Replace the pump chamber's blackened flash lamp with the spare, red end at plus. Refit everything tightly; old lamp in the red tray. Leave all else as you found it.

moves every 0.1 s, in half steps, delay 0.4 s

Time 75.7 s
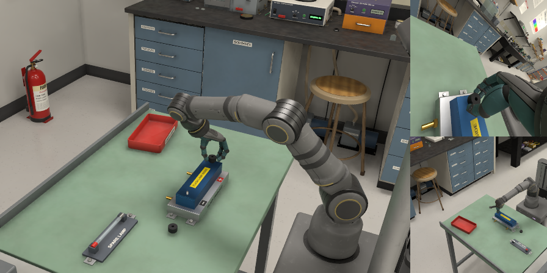C530 R514690545500600500595500530024t513521605i517558605m503557605e553627490

Rm500495500
R499500502499472502500t500506499i500496499m500499499
R499500502499432502500t501509498i500494499m501499499
R501500503500390500500
R501498503500362500500t501508498i500494499m501497499
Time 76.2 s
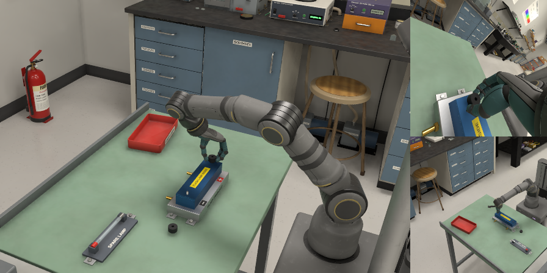C530 R514690545500600500598500518022t512520605i517556605m503552605e551629492

R501498503500348500500t500509497i500494498m500496498
R499498502500340500500t500512497i500493498m500496498
R500500500500338500500t501514497i500493498
R498500499500338500500t501516496i500492498m500496499
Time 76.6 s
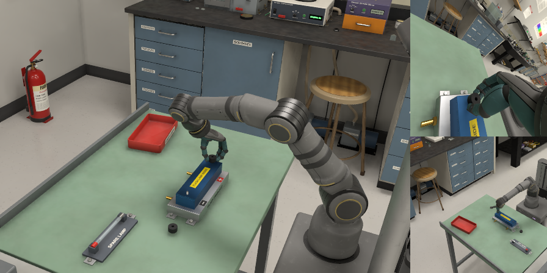C530 R514690546500600500590500544019t513522604i517555605m504553605e555625489

R498500499500348500500t501517495i499491497
R500500500501362503500t500516495
R500500500501376503500t500515496i499490497m500495498
R500498500501388503500e552498521
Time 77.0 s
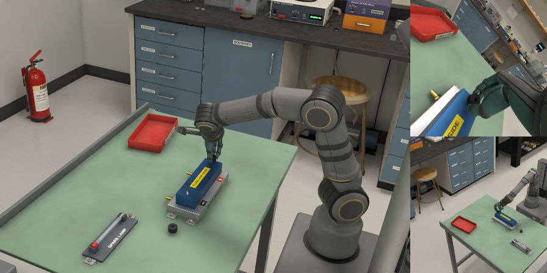C530 R514690546500600499526501597018t513522604i518554605m504551605e575614487

R499498502501398503500
R499498504501404503500e530506545
R499496504499402502500t499513496i500488496
R499496504500392500500e552532613
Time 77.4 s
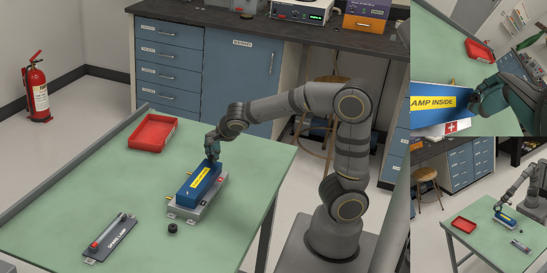C530 R514690545501600499449501586017t514524604i517555605m503552605e593611490

R497498501500380500500
R497500501500366500500
R499502502500354500500
R499502502500346500500
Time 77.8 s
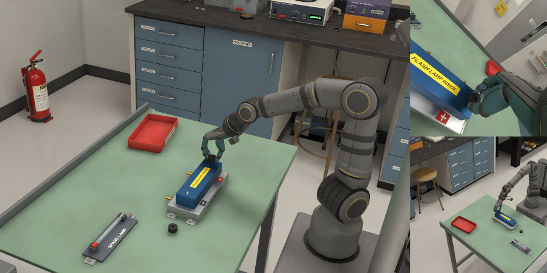C530 R514690545500600500411500546017t514524604i518555605m503553605e598612496

R500502500500340500500e437612631
R500502500500338500500
R500502500500342500500
R500500500500366500500e385564538
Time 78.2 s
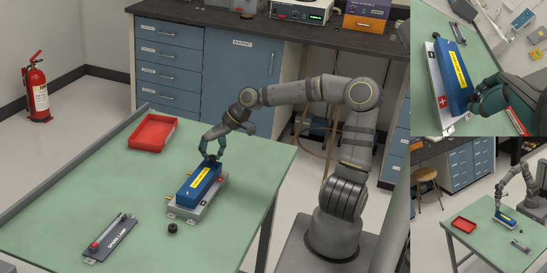C530 R514689545500600500403500478017t513523604i518554605m503552605e607622520

R500500500501398498500t499512497i499493498m501496499
R500500500501438498500t500505499i500497499m500499499
Rt500499500i500501500m500501500
R499498502500494500500t500499500m500502500
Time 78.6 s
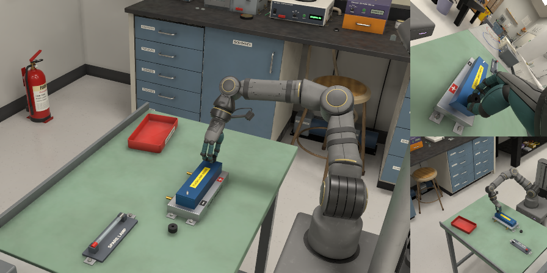C530 R514690545499600500455500411017t513523604i518553605m503552605e595639539

R499498502500512500500t500499500i500502500m500502500
R499496502502536501500t500498500i500502500m500503500
R499496502502562501500t500495500i500505500m500506500
R500496500502596501500t499496500i499506500m500507500e583446476
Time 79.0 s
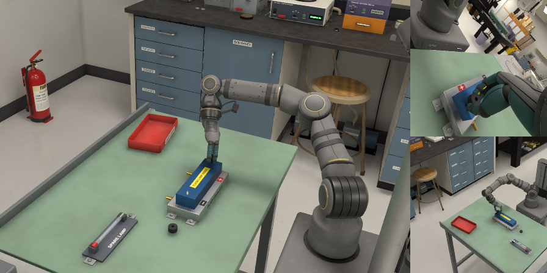C530 R514690545500600500499500400019t514522605i519554605m503552605e583645541

R500496500500626500500t499498500i499504500
R502498501500648500500
R501498503497658501500e589396394
R501500503499662502500
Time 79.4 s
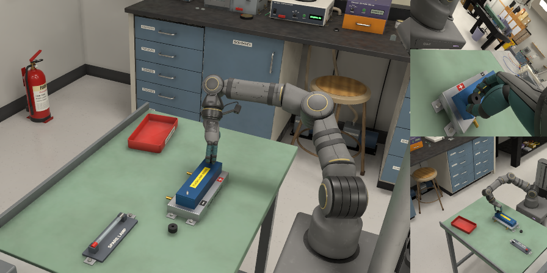C530 R514690545500600500485500401025t514519605i519557605m503556605e587643541

R501500503499662502500
R501502503499648502500
R501504503499632502500e452430335
R501508503500618500500e449456366
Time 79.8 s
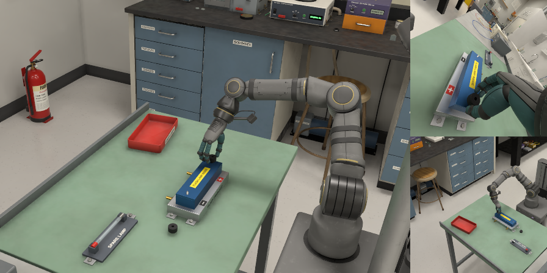C530 R514689545500600501423501437031t513517605i518561605m503561605e602631532

R501508503498606499500e456476402
R501508503498600499500e466488436
R499504502497596501500e469494459
R497502501499604502500
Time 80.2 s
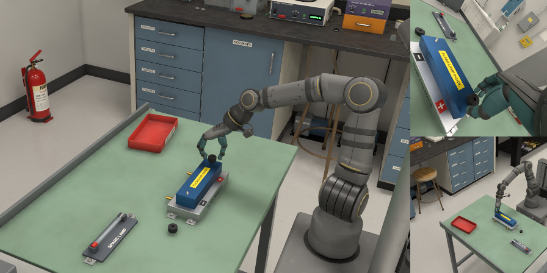C530 R514688546500600500401500515031t513517605i518561605m503561605e602614505

R497500501501618503500
R497498503504632501500
R497496503504646501500
R497496503504656501500
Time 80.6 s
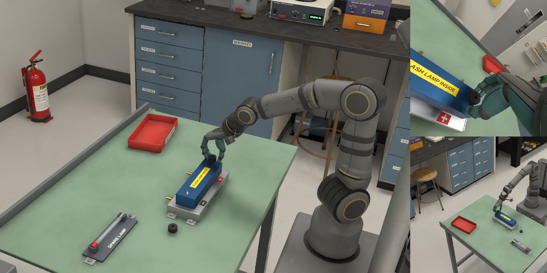C530 R515690546501600499425501566031t513517605i518561605m503561605e596611492

R500498500502660501500
R499498497502662501500
R501500498500662500500
R499500497501654498500t500505500i500498501m501497501
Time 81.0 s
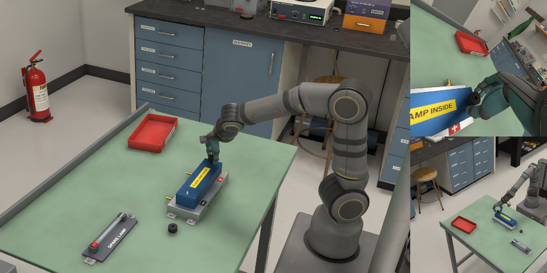C530 R515690546501600499483501599031t513517605i518561605m503561605e586611488

R499502497499632497500t500507500i500496501m501496501
R499500497499600497500i500496500m500495500
R501500498500560500500t500501500i500494500m500494500
Rt500499500i500494500m500494500
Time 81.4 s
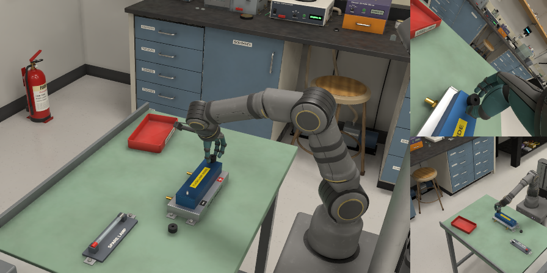C530 R515689546499600500566501575031t513517605i518561605m503561605e565619487

R502498501500510500500i500495500m500495500
Ri500500499m500494500
Rt501506499i500496499m500498499
R499500502500498500500t502513497i500492498m500498498
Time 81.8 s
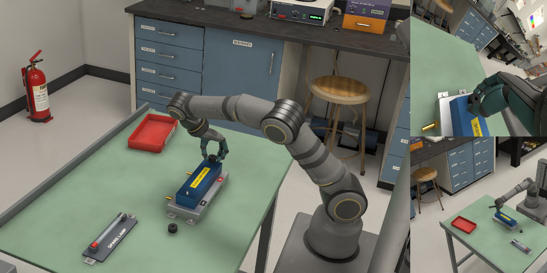C530 R514690545500600500597500522022t512522605i518557605m503556605e552628492

R499498502500472500500t502514497i500491498m500498498
R499498502500432500500i499491497m500496498
R501496503500390500500t502513497i499490497
R501494503500362500500
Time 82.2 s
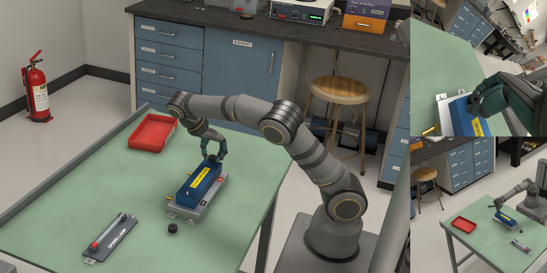C530 R515690545500600500598500518020t512520605i518555605m503551606e551629492

R501492503500346500500t502514496
R499492502500340500500t502516495i500489496
R499494502500338500500t502518494i500488496m501496498
R497494501500338500500
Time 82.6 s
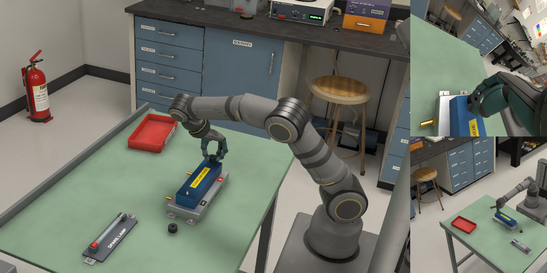C530 R515690545500600500590500544018t512522605i518554606m503551605e556625489

R498494499499346502500
R498494499499358502500t501518495m500497499
R498494499501370503500e579496523
R498494499501380503500
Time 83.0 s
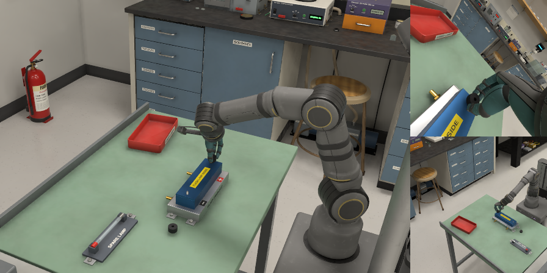C530 R515689546500600500526500597017t513522605i518553605m503551605e576614487

R497492501501388503500t501515495i498486495m500495498e553508551
R497490501501390503500e557518584
R497490501501378503500e575544638
R496494501499362502500
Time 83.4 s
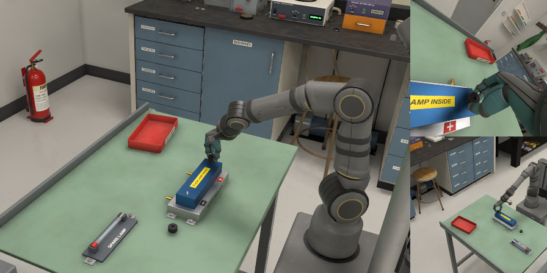C530 R515689546501600499448501585017t513524604i519555606m503552605e593611490

R496502499498348499500
R501510498499340497500t502511497i500490497
R501512498499338497500t502511496i500491497m501495498
R501512498501336498500
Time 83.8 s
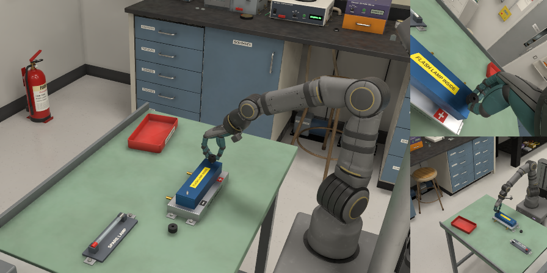C530 R514688546500600501408500538017t512524604i518555606m503552605e603613501

R502512501501338498500t503512496i499491497
R502512501499342497500e370580553
R504510501499368497500e381554525
R503510503499400497500
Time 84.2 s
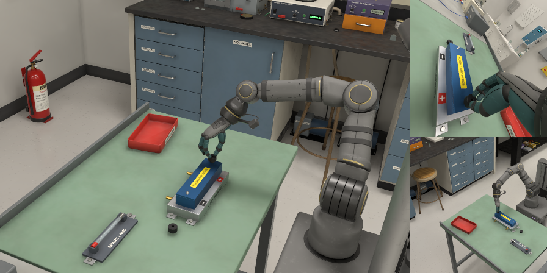C530 R514687546500600501406500466009t512528603i518550605m503550605e608631531

R503510503500440500500
hold
hold
R501510504501498498500
